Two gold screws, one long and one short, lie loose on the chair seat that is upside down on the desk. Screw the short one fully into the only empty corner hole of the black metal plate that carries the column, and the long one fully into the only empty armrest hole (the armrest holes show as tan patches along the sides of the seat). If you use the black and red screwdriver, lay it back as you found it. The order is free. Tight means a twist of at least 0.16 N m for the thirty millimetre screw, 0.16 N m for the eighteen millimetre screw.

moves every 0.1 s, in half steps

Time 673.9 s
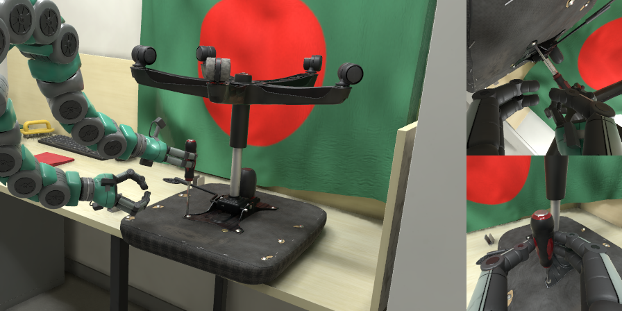C515 R477591580575529559562502421025t500479644i512521646m488521645e411517507 L454612564589513544473437573012t500515629i512486630m488486630e377547509

R507494493500460500500e566488443
R509498494500454502500e591492430
R509496496500450500500
R509496496502450500500
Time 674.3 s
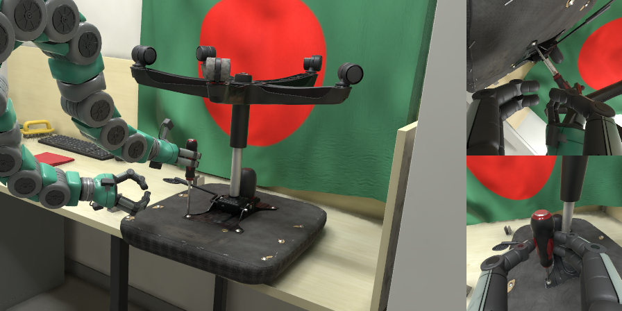C515 R478591579554530579582502443025t500479644i512521646m488521645e428516495 L454612564589513544473437573012t500515629i512486630m488486630e377547509

R509496498502452500500e615510422
R509496498502452500500e600510436
R509496496500452500500e587510450
R513494496502452500500e578510466
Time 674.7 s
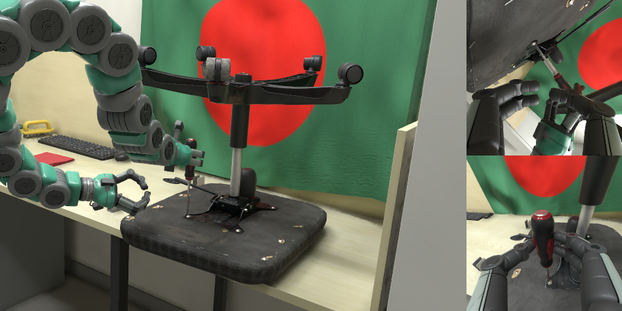C515 R479591579525529592596503473025t500479644i512521646m488521645e448517482 L454612564589513544473437573012t500515629i512486630m488486630e377547509

R515496497502450500500e567512489
R511500498500450500500
R510500500500450500500
R510500502502446500500
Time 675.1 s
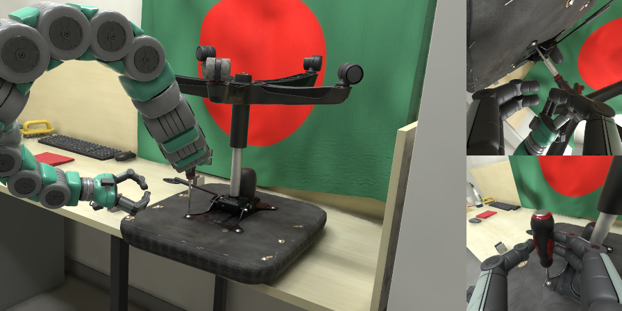C515 R480590579497530595600503502025t500479644i512521646m488521645e460520481 L454612564589513544473437573012t500515629i512486630m488486630e377547509

R510504500502444500500
R508502502502444500500
R506502503502448500500
R507500505502450500500
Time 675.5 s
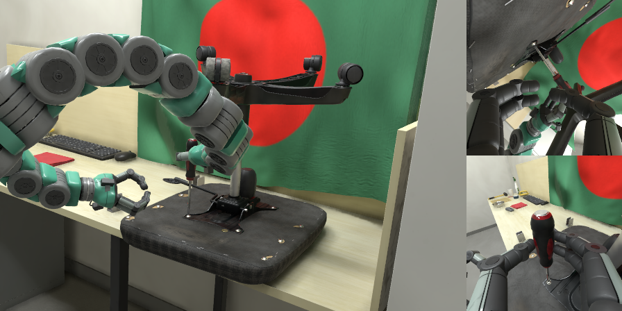C515 R481591579461530587592503540025t500479644i512521646m488521645e476530485 L454612564589513544472437573012t500515629i512486630m488486630e378547509

R507498505502454500500
R507502503502460502500e572570516 L500500500
R506502501504472503500
Rt500528486m500480493
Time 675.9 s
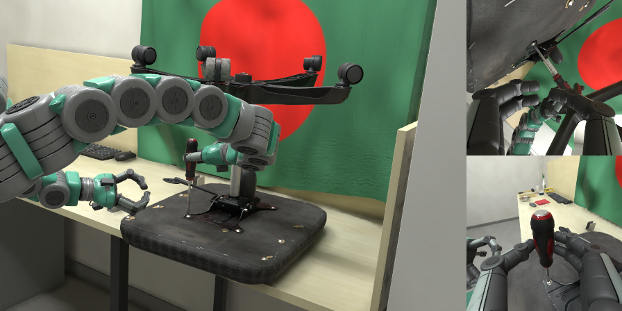C515 R481591579436530571575503566025t500479644i512521646m488521645e489542488 L454612564589513544472437573012t500515629i512486630m488486630e377547509

R502500502502496500500 L500500500
hold
R500498502 L500500500
R500498500
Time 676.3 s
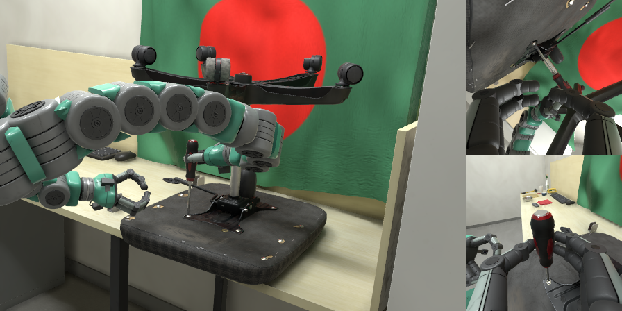C515 R482591579434529569573503568025t500479644i512521646m488521646e490544488 L454612564589513544473437573012t500515629i512486630m488486630e377547509

hold
hold
R502500500
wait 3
R500502500
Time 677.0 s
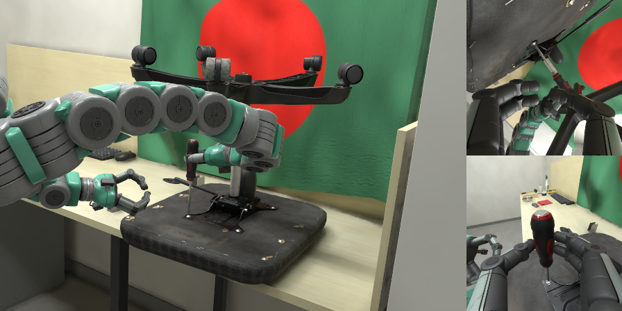C515 R482591579434529569573503568025t500479644i512521646m488521646e490544488 L454612563589513544473437573012t500515629i512486630m488486630e378547509

R500504500
R500504500
R500504500
hold
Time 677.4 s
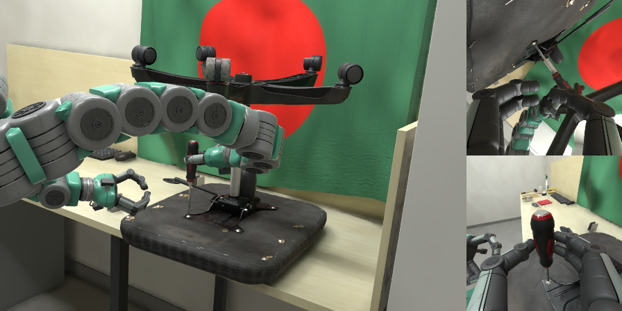C515 R482592579434529569573503568025t500479644i512521646m488521646e490545488 L454612563589513544473437573012t500515629i512486630m488486630e378547509

hold
hold
R498502500500502500500
R498504500
R498506500500502498500
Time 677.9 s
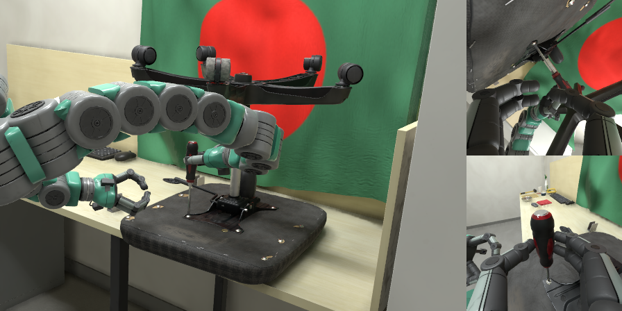C515 R482593579434529570573503568025t500479644i512521646m488521646e490544488 L454612563589513544473437573012t500515629i512486630m488486630e377547509

R500508500500502498500
R500508500500504500500
R500508502498504500500
R498508502498504500500
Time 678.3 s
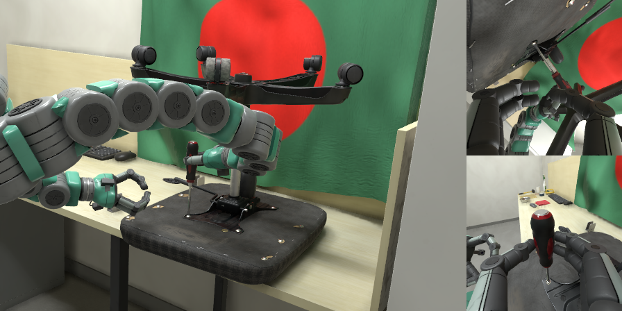C515 R482593579436529571575502566025t500479644i512521646m488521646e489543488 L454612563589513544473437573012t500515629i512486630m488486630e378547509

R498508500498504500500
R498508498500506500500
R498508500500506500500
R498508500498510500500
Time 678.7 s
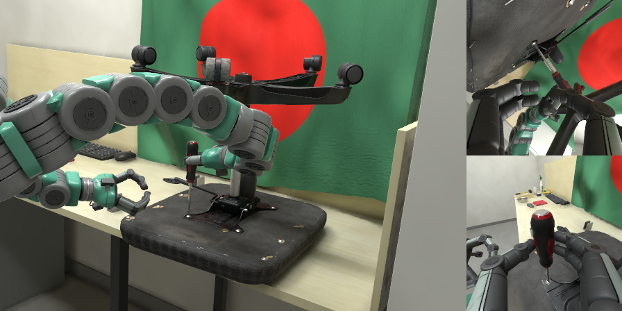C515 R482593579439529574577502563025t500479644i512521646m488521646e488541487 L454612563589513544473437573012t500515629i512486630m488486630e377547509

R498508500498514500500
R496508497498516500500
R496508497498516500500
R500500500500500500500
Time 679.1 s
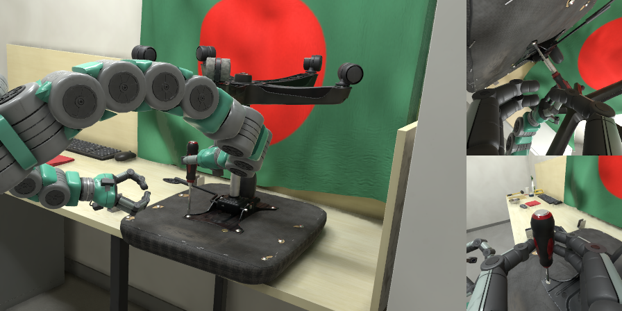C515 R482593579447529580584503555025t500479644i512521646m488521646e483536486 L454612563589513544473437573012t500515629i512486630m488486630e377547509

hold
hold
hold
hold
R500506500
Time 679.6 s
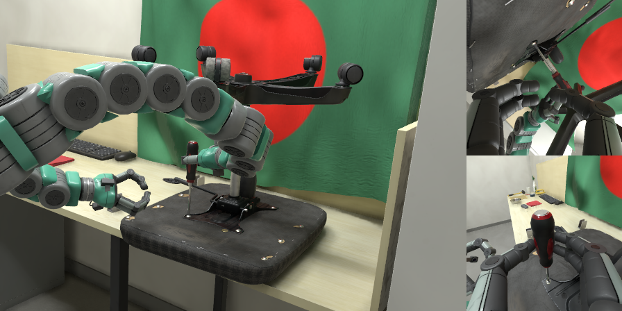C515 R482593579445529578582503557025t500479644i512521646m488521646e484537486 L454612563589513544473437573012t500515629i512486630m488486630e378547509

R500510500
R498510500498502500500
hold
hold
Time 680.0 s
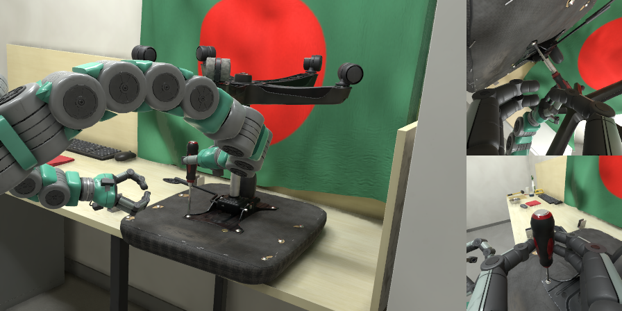C515 R482593579445529579583503556025t500479644i512521646m488521646e484537486 L454612563589513544473437573012t500515629i512486630m488486630e378547509

hold
R498510500500504500500
R498510500500510500500
R496510499498512500500
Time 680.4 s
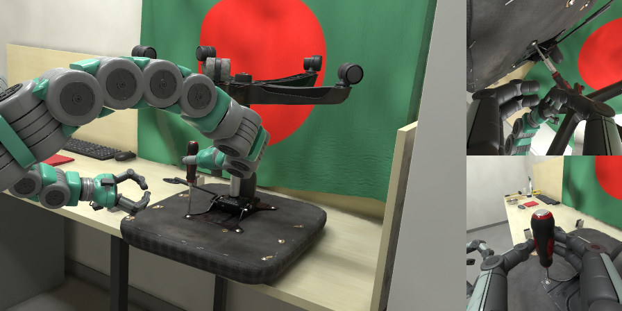C515 R482593579449528581585502553025t500479644i512521646m488521646e483536486 L454612563589513544473437573012t500515629i512486630m488486630e377547509

R496510499498512500500
R498508500498510500500
hold
hold
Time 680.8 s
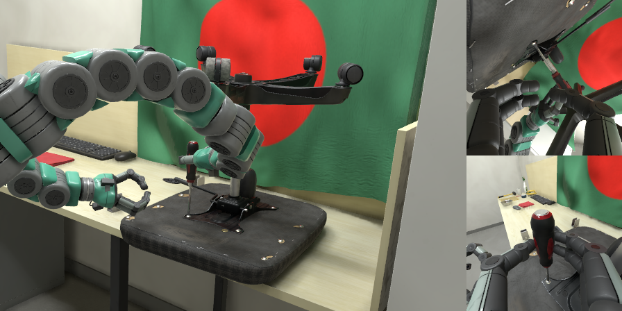C515 R482593579453529583588503548025t500479644i512521646m488521646e480533485 L454612563589513544473437573012t500515629i512486630m488486630e378547509

R498508500500506500500
R496510499500512500500
R494508499498516500500
R496508499498518500500
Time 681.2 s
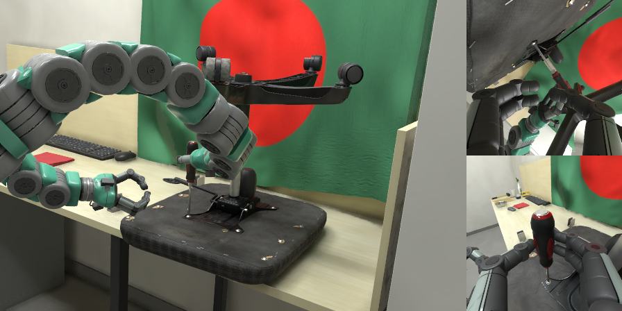C515 R481593579459529587591502542025t500479644i512521646m488521646e478531484 L454612563589513544473437573012t500515629i512486630m488486630e377547509

R496508499498518500500
R496508499498518500500
R496508499498518500500
R496508499498518500500
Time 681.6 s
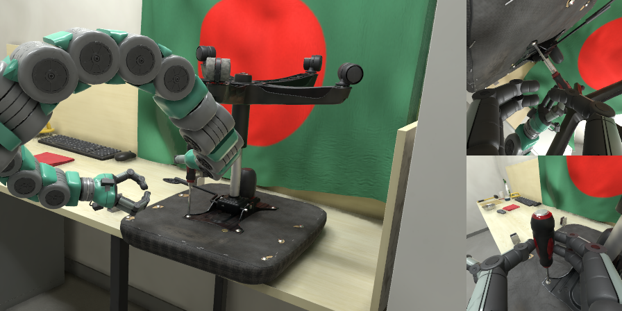C515 R481593578470529591595503531025t500479644i512521646m488521646e473527482 L454612563589513544473437573012t500515629i512486630m488486630e377547509

R496508499498518500500
R496508499498518500500
R496508499500518500500
R496508499500518500500
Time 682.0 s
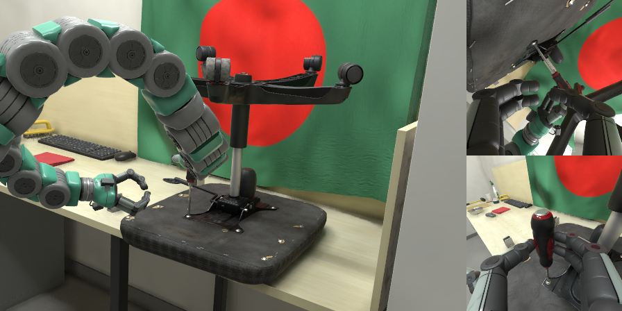C515 R481593578483528594599502517025t500479644i512521646m488521646e469525479 L454612563589513544473437573012t500515629i512486630m488486630e377547509

R496508499498518500500
R494508501498516500500
R496508501498518500500
R496508501498518500500
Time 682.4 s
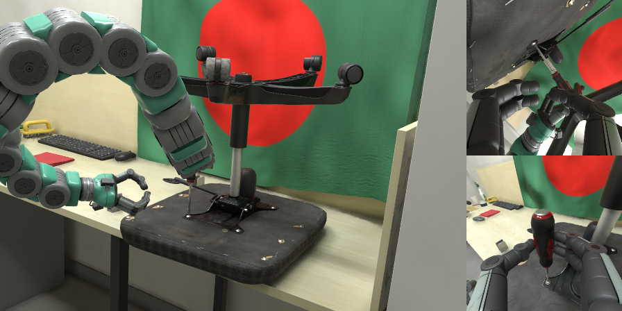C515 R481593578493528596600502506025t500479644i512521646m488521646e465524477 L454612563589513544473437573012t500515629i512486630m488486630e377547509

R496508499498518500500
R496508499498518500500e491508482
R496508501498518500500
R496508501498518502500
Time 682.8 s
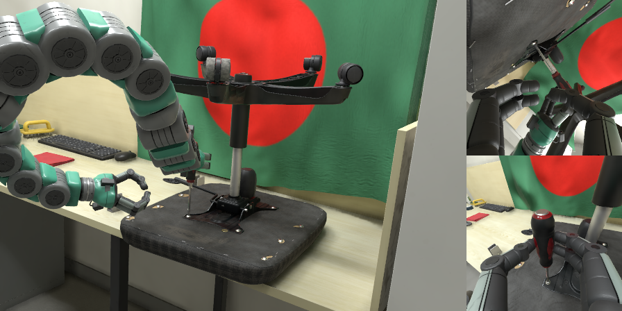C515 R480593578507529596600502492025t500479644i512521646m488521646e463524473 L454612563589513544473437573012t500515629i512486630m488486630e377547509

R496508501500516502500
R494508501500516500500
R494508501498518500500
R494508501498518502500
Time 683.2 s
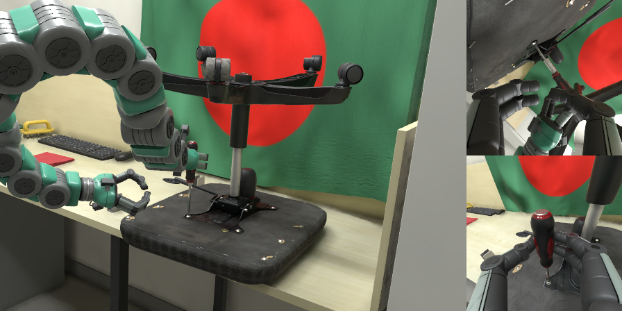C515 R479593578518528594598502481025t500479644i512521646m488521646e459524473 L454612564589512544473437573012t500515629i512486630m488486630e377547509

R496508501498518502500e474494517
R498508500498518500500
R496508501498518500500
R496508501500518502500
